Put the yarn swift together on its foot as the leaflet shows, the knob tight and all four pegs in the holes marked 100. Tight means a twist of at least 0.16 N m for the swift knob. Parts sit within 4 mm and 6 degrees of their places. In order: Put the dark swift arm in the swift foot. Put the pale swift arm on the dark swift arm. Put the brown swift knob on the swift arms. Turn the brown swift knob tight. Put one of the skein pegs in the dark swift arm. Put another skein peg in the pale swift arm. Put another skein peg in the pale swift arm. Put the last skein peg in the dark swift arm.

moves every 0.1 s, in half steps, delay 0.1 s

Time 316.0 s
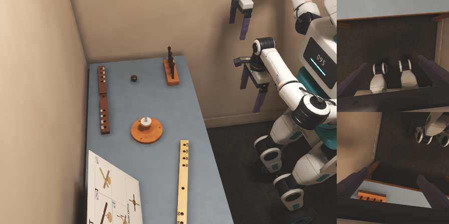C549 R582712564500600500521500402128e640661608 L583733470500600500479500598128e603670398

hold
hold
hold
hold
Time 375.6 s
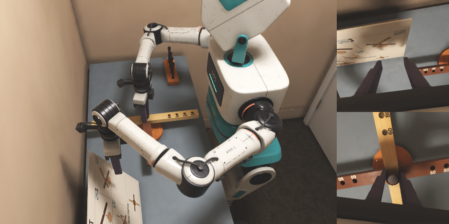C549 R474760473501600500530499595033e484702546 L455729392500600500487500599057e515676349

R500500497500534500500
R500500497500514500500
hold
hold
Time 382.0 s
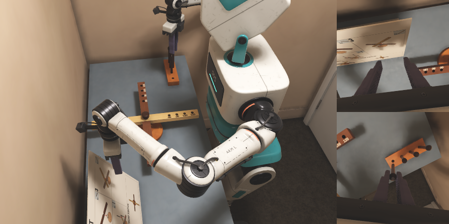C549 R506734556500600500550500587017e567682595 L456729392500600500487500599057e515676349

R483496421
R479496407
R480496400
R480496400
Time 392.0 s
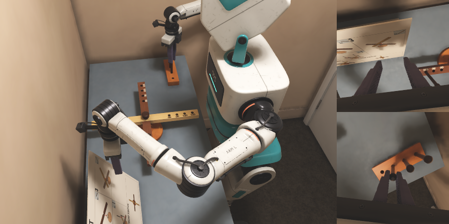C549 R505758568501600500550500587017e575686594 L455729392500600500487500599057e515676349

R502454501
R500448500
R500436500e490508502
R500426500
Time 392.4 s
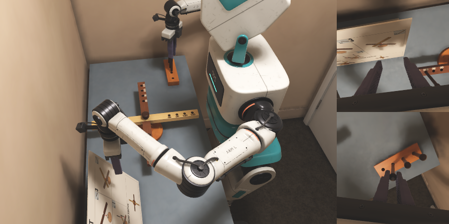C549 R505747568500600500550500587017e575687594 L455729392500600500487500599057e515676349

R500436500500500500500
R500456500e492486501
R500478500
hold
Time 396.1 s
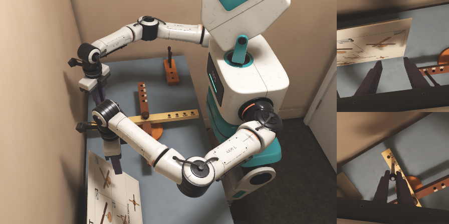C549 R430734466500600500550500587017e479679522 L455729392500600500487500599057e515676349

R502512501
R503510500
R501510498
R500512500
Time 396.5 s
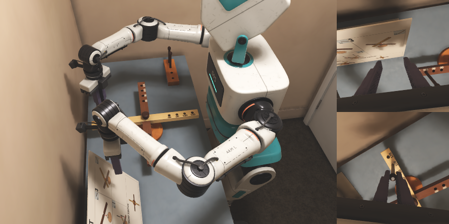C549 R431737466500600500550500587017e479680523 L455729392500600500487500599057e515676349

R500512500
R500512500
R500512500
R500512500
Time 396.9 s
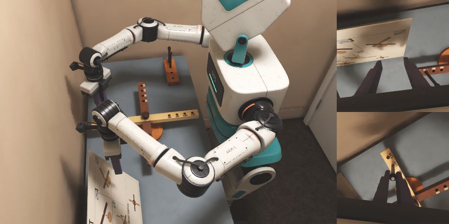C549 R431739466500600500550500587017e479682524 L455729392500600500487500599057e515676349

hold
R500502500
hold
hold
R500500500500500500517
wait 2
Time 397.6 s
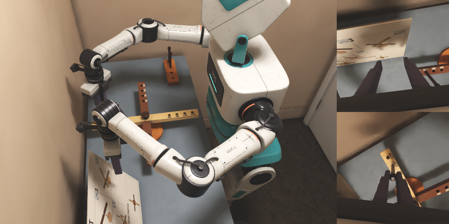C549 R431741466500600500550500587017e479682524 L455729392500600500487500599057e515676349

R500498500
hold
hold
hold
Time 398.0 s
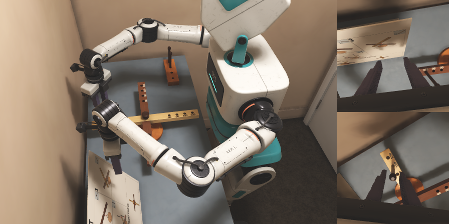C549 R431740466500600500550500587034e479682524 L455729392500600500487500599057e515676349

hold
hold
hold
hold
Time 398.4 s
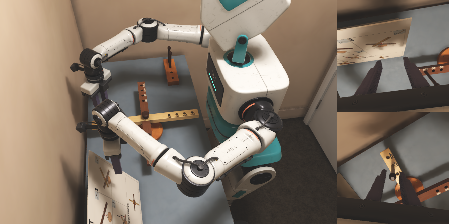C549 R431740466500600500550500587034e479682524 L455729392500600500487500599057e515676349

hold
hold
R500470500
R503444505
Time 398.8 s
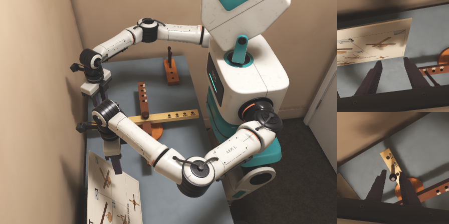C549 R431740467500600500550500587034e479681523 L455729392500600500487500599057e515676349

R521448531
R539468562
R551492582
R557508587
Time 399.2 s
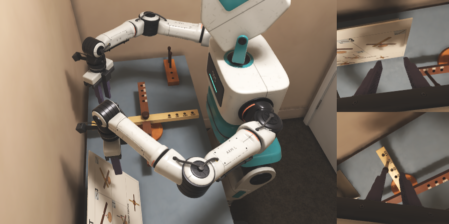C549 R436730475499600500550500587034e481678538 L455729392500600500487500599057e515676349

R560516590
R560516593
R560516593
R560516590
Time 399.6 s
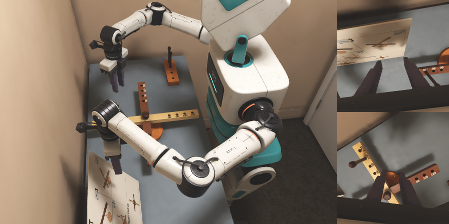C549 R449733495499600500550501587034e491682560 L455729392500600500487500599057e515676349

R560516590
R560516593
R560518593
R559518592
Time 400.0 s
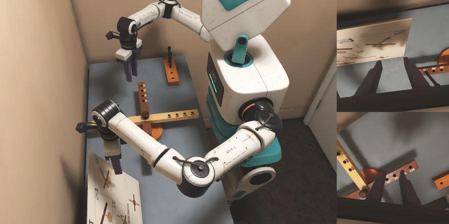C549 R462736515499600500550501587034e506685578 L455729392500600500487500599057e515676349

R560516590
R560516590
R559516592
R559514592
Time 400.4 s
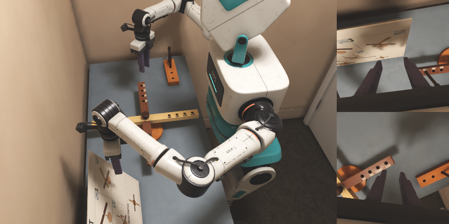C549 R475740535499600500550501587034e528687591 L455729392500600500487500599057e516676349

R559514589
R559514589
R557516590
R559516592e607510504 Le500498500
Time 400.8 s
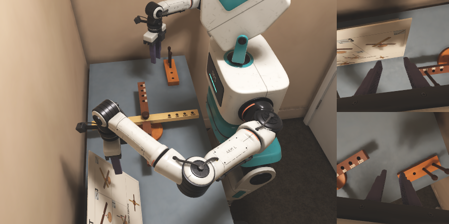C549 R488743555499600499550501587034e554688596 L455729392500600500487500599057e515676349

R559514589
R555514583
R546512570
R533508551
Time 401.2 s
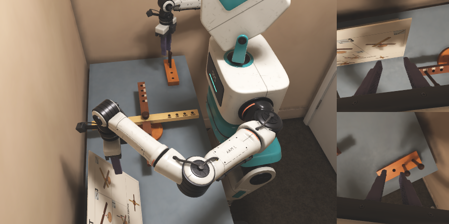C549 R501746574500600499550501587034e574689594 L456729392500600500487500599057e516676349

R516504527
hold
hold
R500500500
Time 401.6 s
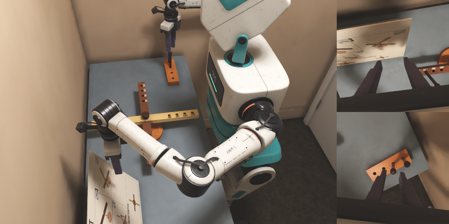C549 R504747579500600500550500587034e577689593 L455729392500600500487500599057e516676349

R500502500
R500514500
R500528500
R500534500e503506497
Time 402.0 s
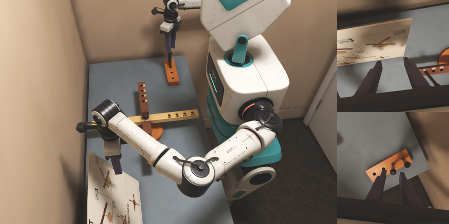C549 R504750579500600500550500587034e577689593 L455729392500600500487500599057e516676349

R500534500
R500530500
R500526500500500500474
R500518500
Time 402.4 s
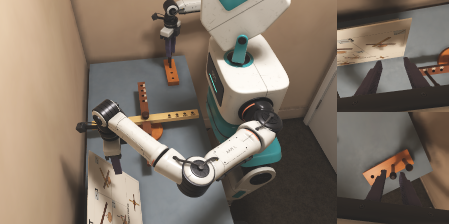C549 R504757579500600500550500587034e577689593 L455729392500600500487500599057e516676349

hold
hold
R500500500
hold
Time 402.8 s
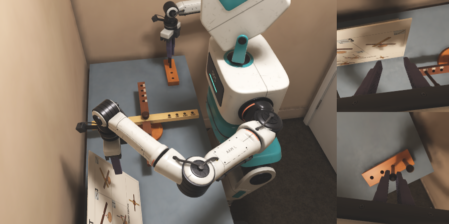C549 R504758579500600500550500587017e577689593 L455729392500600500487500599057e516676349

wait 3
R500484500
R500466500
R500454500
R500448500
